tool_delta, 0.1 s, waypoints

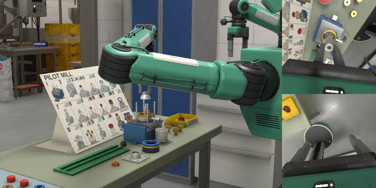R 440 136 1860, 0 100 0, 69 0 72, 110. L 17 247 1507, 1 100 0, 94 0 -34, 23. Camera 440, 0 17 99, 100 0 0

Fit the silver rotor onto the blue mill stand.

R500500500500500500500 L500500505500500500477
